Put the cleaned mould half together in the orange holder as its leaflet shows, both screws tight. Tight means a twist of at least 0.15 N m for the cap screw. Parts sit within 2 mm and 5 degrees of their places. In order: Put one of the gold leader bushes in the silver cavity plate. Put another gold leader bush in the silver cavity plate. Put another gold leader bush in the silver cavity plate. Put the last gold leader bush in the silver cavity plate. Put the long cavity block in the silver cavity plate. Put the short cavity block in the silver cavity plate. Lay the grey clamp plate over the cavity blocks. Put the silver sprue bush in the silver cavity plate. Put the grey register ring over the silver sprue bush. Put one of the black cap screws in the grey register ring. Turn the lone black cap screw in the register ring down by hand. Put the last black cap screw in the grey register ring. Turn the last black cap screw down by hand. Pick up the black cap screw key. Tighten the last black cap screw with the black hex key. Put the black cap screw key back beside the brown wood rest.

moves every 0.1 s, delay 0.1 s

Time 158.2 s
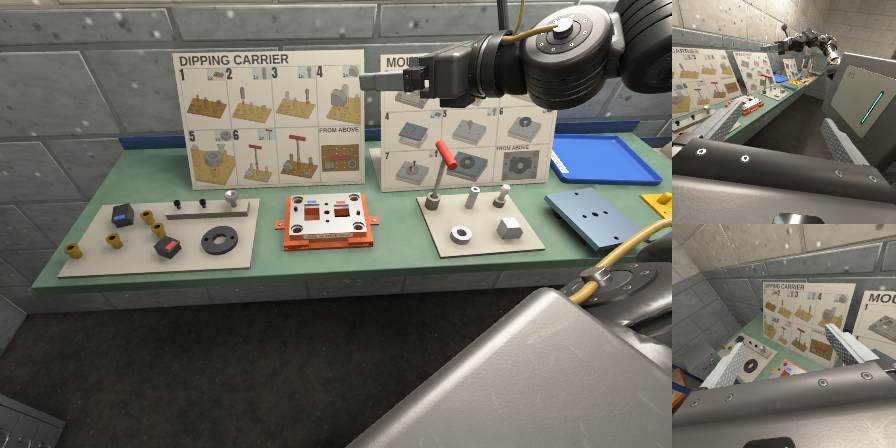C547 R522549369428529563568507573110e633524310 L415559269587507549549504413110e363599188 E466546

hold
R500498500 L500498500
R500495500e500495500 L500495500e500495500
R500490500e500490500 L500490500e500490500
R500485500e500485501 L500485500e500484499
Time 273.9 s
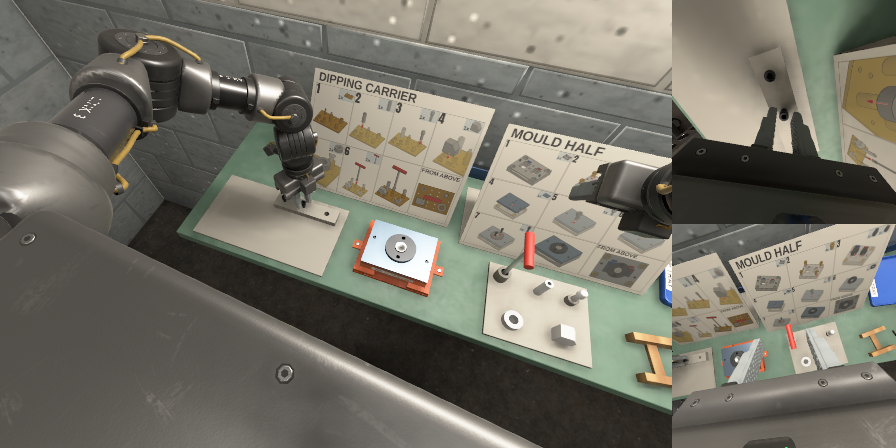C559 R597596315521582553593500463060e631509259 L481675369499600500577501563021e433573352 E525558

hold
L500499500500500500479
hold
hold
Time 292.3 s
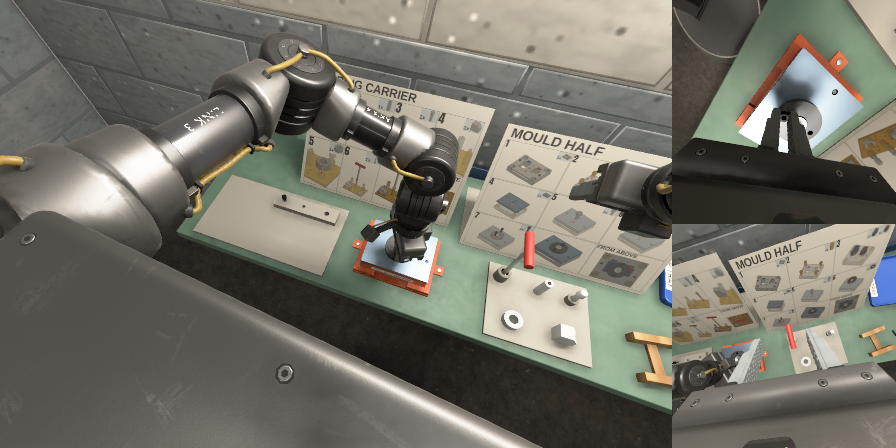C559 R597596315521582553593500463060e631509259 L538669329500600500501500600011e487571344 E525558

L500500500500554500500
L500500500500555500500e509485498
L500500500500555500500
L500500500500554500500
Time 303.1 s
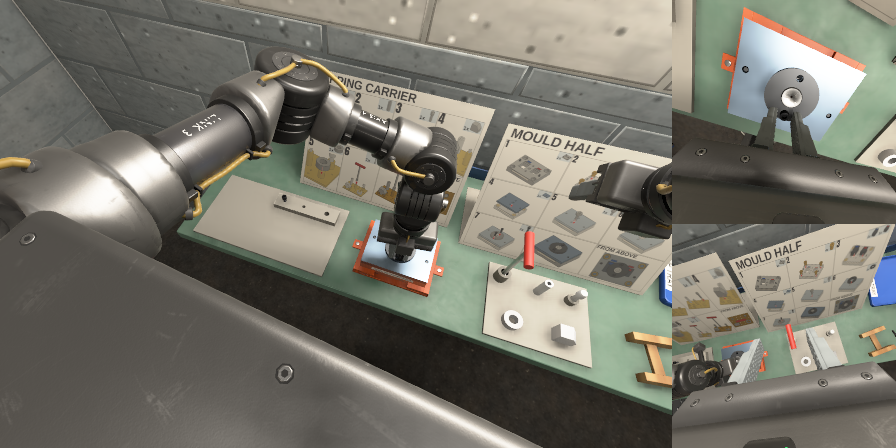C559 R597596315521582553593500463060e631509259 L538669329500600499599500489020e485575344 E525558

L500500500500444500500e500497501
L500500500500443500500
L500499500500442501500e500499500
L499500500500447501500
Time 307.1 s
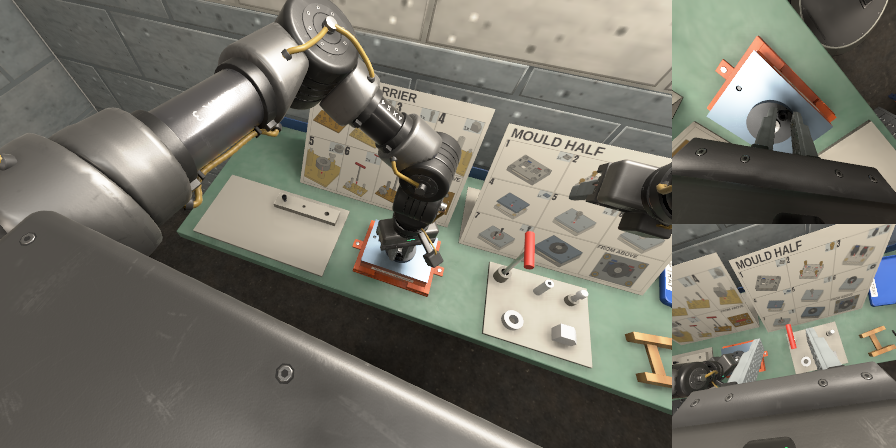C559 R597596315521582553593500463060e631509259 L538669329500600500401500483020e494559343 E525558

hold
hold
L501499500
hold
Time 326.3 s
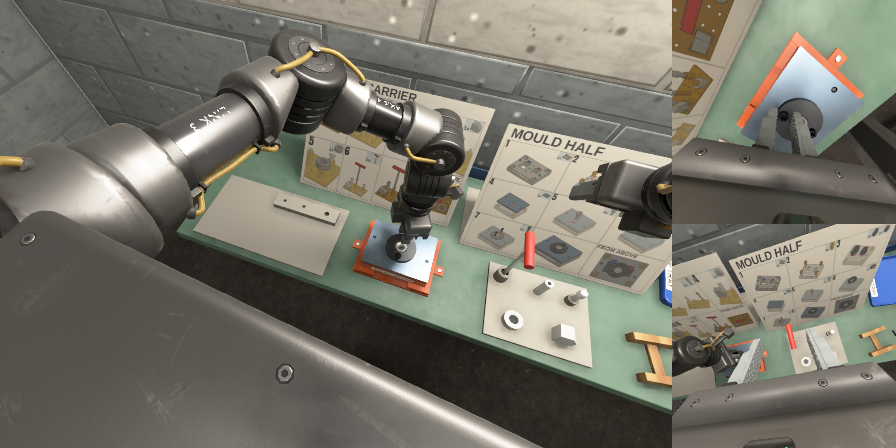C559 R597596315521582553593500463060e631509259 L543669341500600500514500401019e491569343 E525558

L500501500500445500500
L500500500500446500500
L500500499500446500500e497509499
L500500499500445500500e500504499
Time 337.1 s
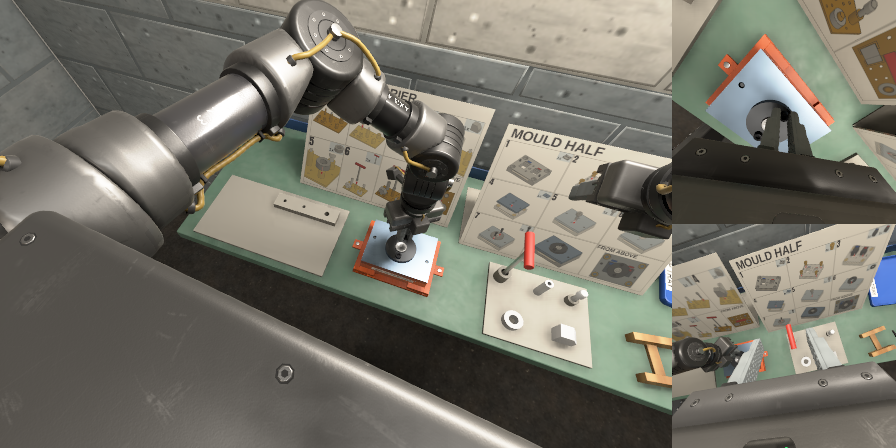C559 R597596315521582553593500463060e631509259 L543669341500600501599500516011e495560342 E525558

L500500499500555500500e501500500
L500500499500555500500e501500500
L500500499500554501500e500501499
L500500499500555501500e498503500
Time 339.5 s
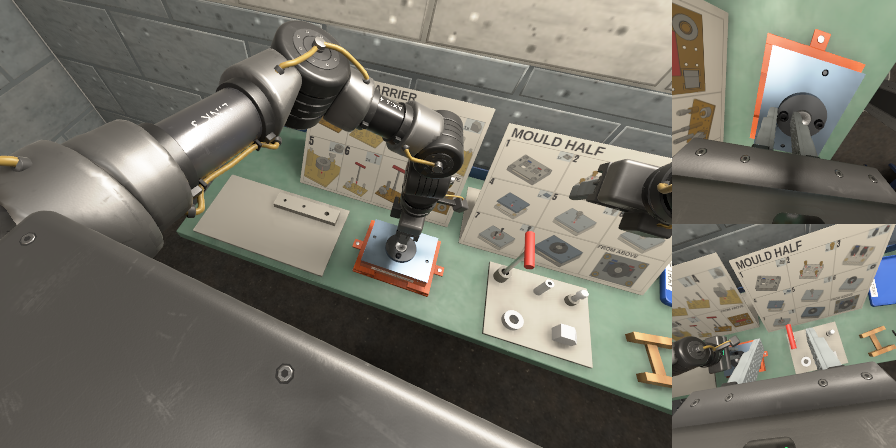C559 R597596315521582553593500463060e631508259 L543669341500600500479500402019e492567343 E525558

L499500500501444500500
L499500500501444500500
L500500500500444500500
L500500500500443500500
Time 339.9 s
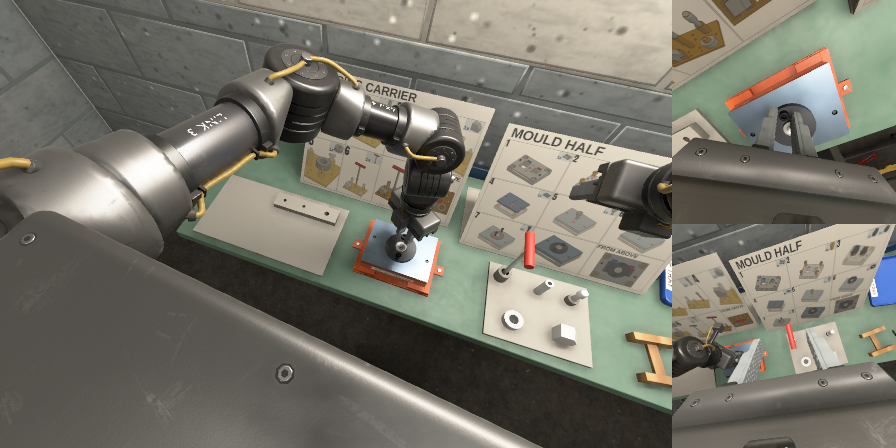C559 R597596315521582553593500463060e631508259 L543669341500600500558501419019e489573343 E525558

L500500500500443500500e498505499
L500500499500443500500e498500500
L500499500501443500500e500499500
L500500500501443500500e501498500
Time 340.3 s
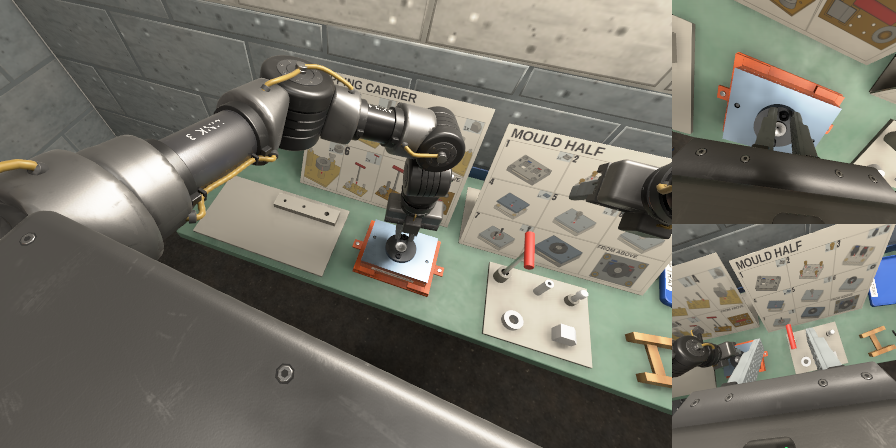C559 R597596315521582553593500463060e631509259 L543669341500600500599500489019e488577342 E525558

L500499500500443500500e501498500
L500499500500443500500e500499500
L500500500500444500500e500500500
L500500500500444500500e499501500
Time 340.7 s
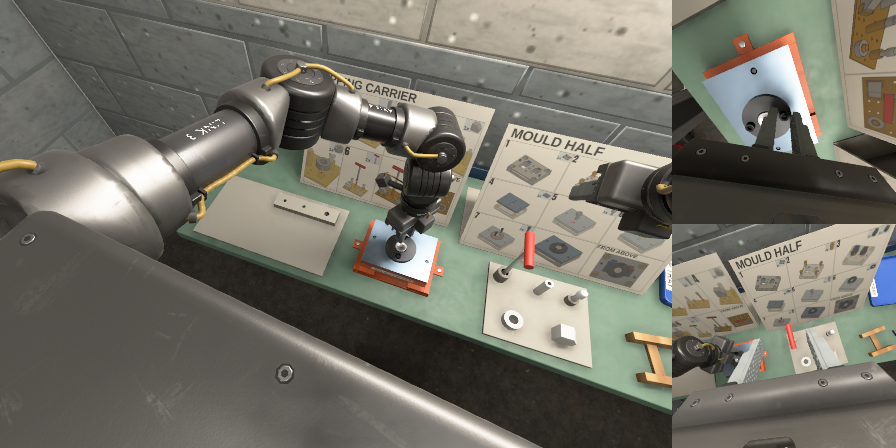C559 R597596315521582553593500463060e631508259 L543669341500600501575500566019e488576342 E525558

L500500500500447500500e500499500
L500500499500467500500
L500499499500487500500
hold
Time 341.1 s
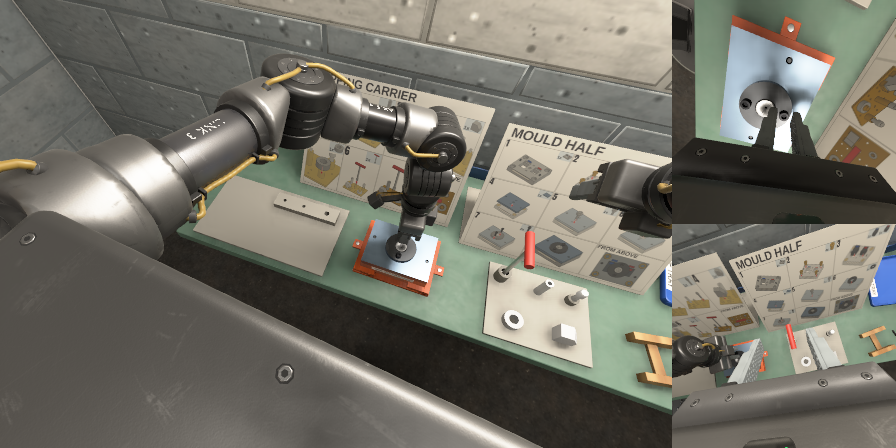C559 R597595315521582553593500463060e631508259 L543669341500600500524500597019e488576342 E525558

L500500500500500500480
hold
L500500500
hold
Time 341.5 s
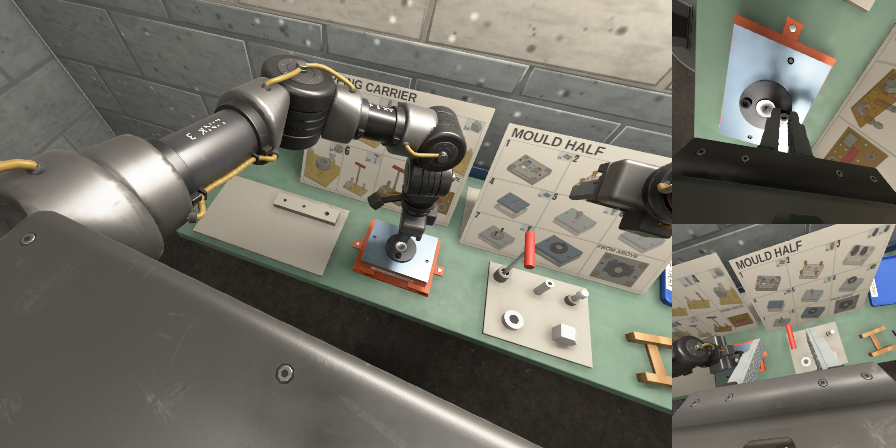C559 R597595315521582553593500463060e631508259 L543669341500600500523500597011e488576342 E525558

hold
hold
hold
hold
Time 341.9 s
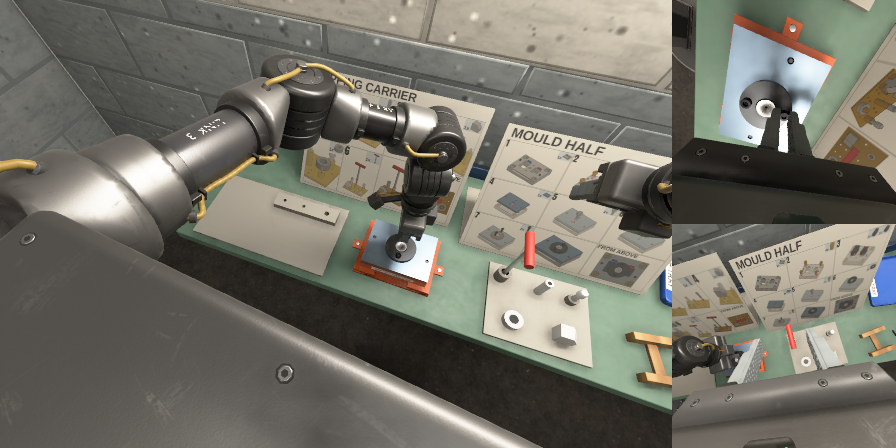C559 R597595315521582553593500463060e631508259 L543669341500600500523500597011e488576342 E525558

L499500499
hold
hold
L499500499500523500500e502492501
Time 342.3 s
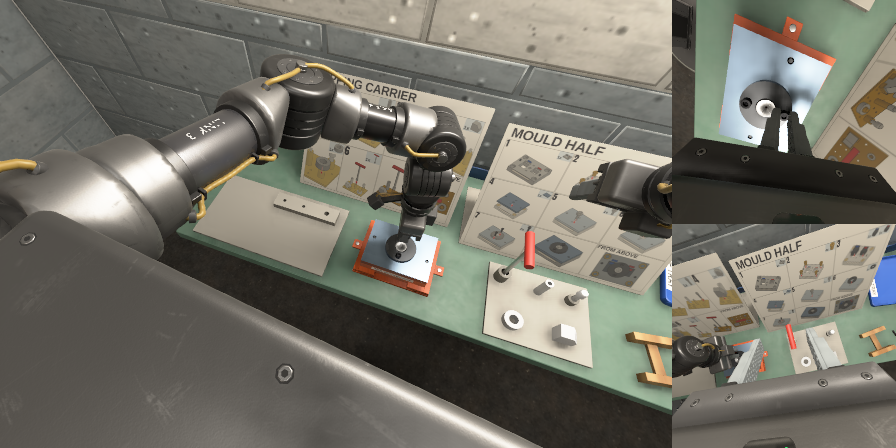C559 R597596315521582553593500463060e631508258 L543669341500600500523500597011e488576342 E525558

L499500499500546500500
L499500499500556500500
L499500499500556500500
L499500499500555500500e506484501
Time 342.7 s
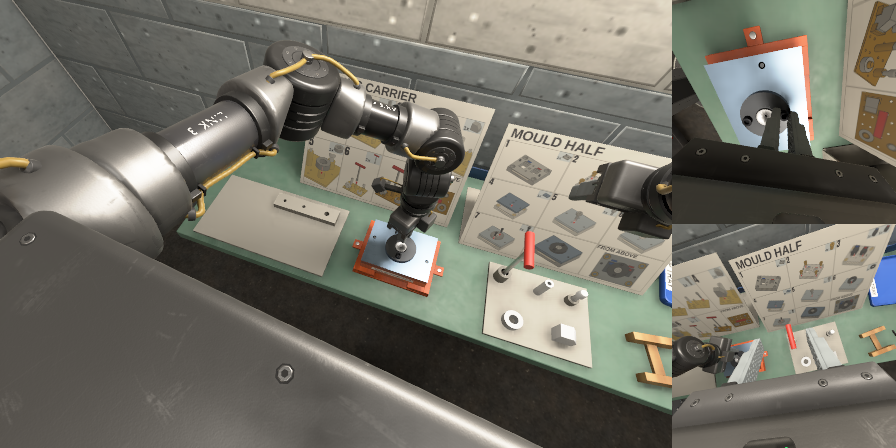C559 R597596315521582553593500463060e631509259 L543669341500600500576500565011e489572343 E525558

L499500499500556500500
L499500499500557501500
L499500499500557501500
L499500499500557500500
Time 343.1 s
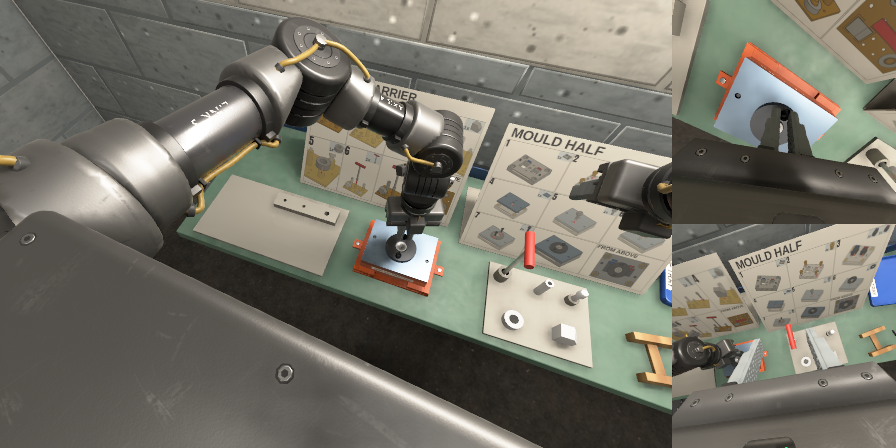C559 R597595315521582553593500463060e631508259 L543669341500600500599500489011e492566343 E525558

L499500499500556500500e509483497
L499500499500556500500e509486497
L499500499500556501500e504495498
L499500499500555501500e502499499
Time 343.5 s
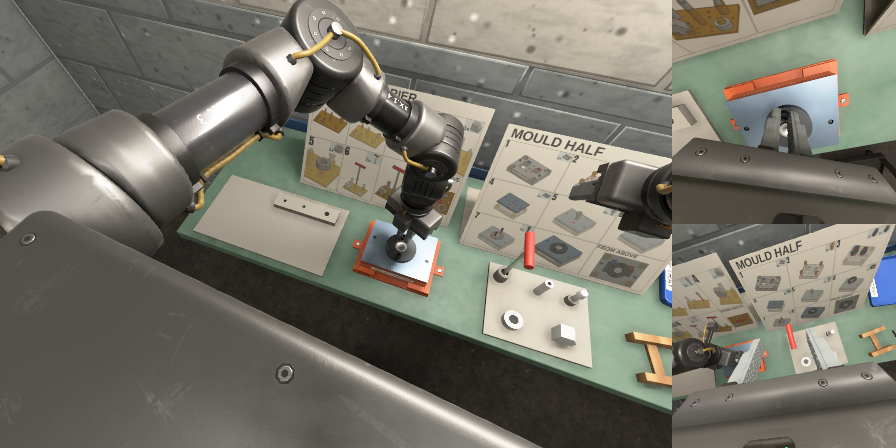C559 R597596315521582553593500463060e631509259 L543669341500600501560500420011e495560342 E525558

L499500499500556501500e501500499
L499500499500556500500e501500500
L499500499500556500500e500502501
L499500499500555500500e500502501
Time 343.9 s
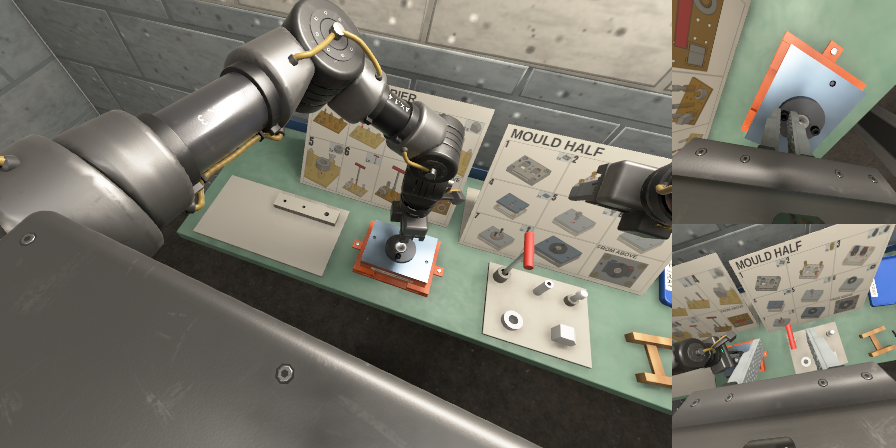C559 R597596315521582553593500463060e631509259 L543669341500600501482501402011e495560341 E525558

L499500499500556501500e499502500
L499500499500555501500e499502500
L499500499499552501510
L499500499499533500508
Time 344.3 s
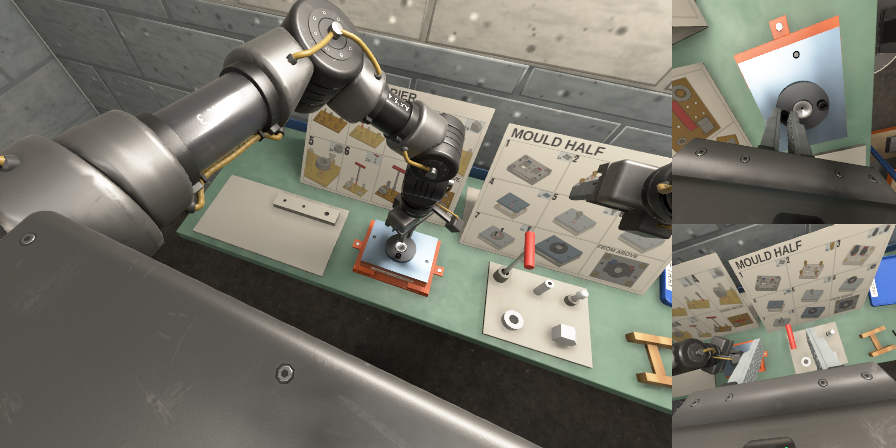C559 R597596315521582553593500463060e631508259 L543669341500600501416501446011e495560342 E525558

hold
L499500499500502500500
L500500500
hold
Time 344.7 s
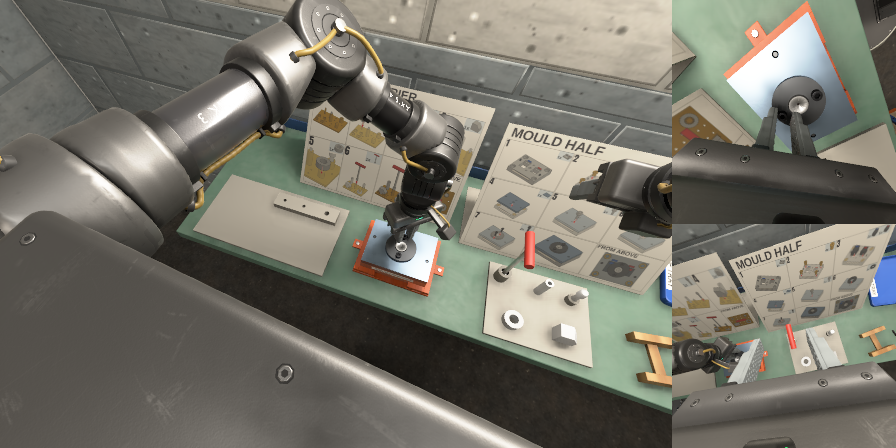C559 R597595315521582553593500463060e631508259 L543669341500600500407500464019e496558341 E525558

hold
hold
hold
L500494500500498500500
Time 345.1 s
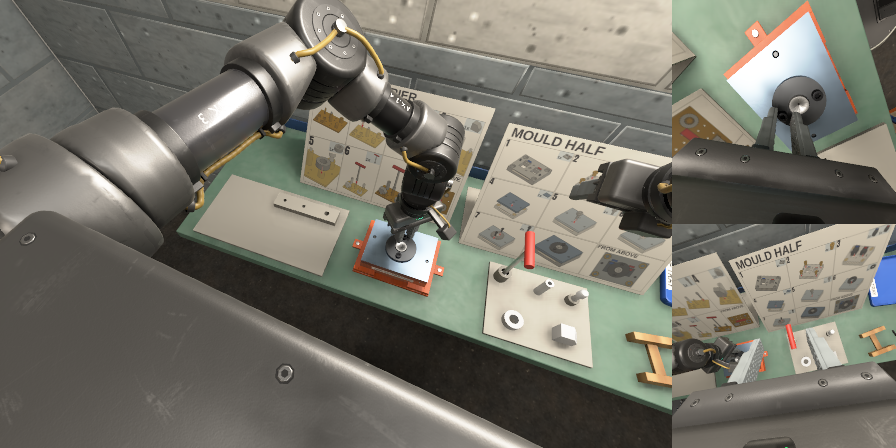C559 R597595315521582553593500463060e631508259 L543669341500600500407500464019e496558341 E525558

L500488500500497500500
L499484500500494499500
L498484500500490498500
L497483500499482497500
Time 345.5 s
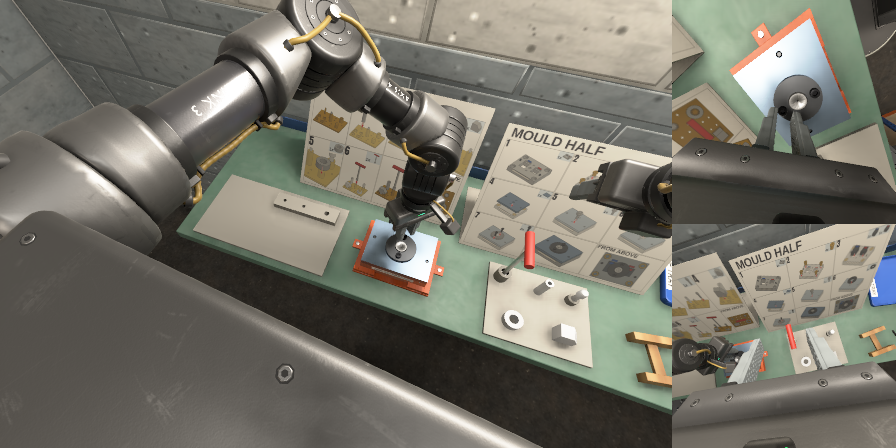C559 R597595315521582553593500463060e631508259 L543664341501600501410501457019e495556342 E525558

R500500499 L495484499498475495500
R506504497 L494487499498467494500
R513510494498499500497 L494489499497461493503
R521516491497498501500 L494491499496456492500
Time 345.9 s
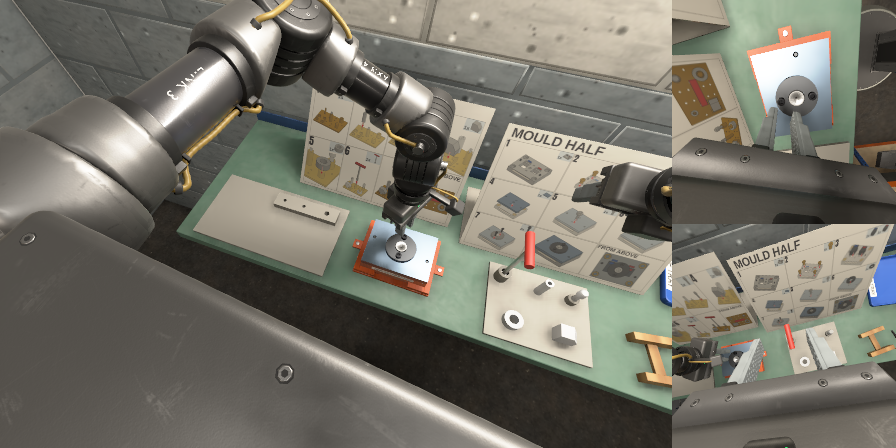C559 R599597314521582553593500464060e633509258 L541658340508600500434506425019e486553347 E525558

R527520488497498501500 L493492499495452492500
R534524484496497501496 L493492499493451491500
R538528482495496501493 L493492499491451490500
R540530481495496501500e531533454 L492492499489451490500
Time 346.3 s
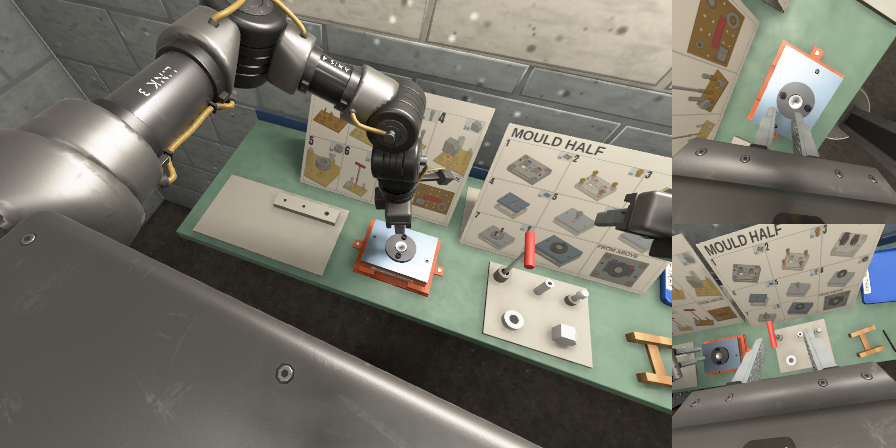C559 R611606308518585549595499467050e644519247 L538654340521598502499502400022e472558352 E525558

R540530481496496502496e524531454 L492493499488452491500
R541531480495496502500e519529456 L491492499487451490500
R542531480495496501497 L491492499485451489500
R541530481495496501500 L492492499483452489500
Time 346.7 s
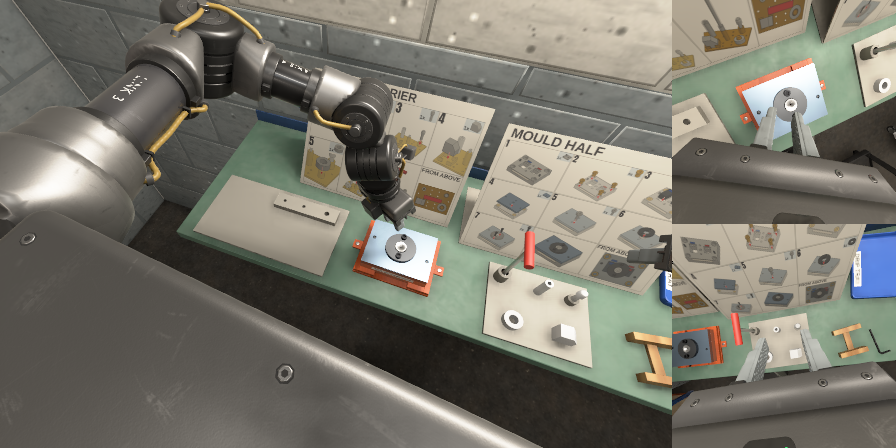C559 R629619300513589543596499473043e655533228 L534651340533594504564481425022e458564354 E525558

R540530481495497501496 L493492499482454489503
R540530481495497501500 L492492500481455489500
R541531481495496501497 L492492500479455488500
R541530481495496501500 L492492499478456488500e470511495
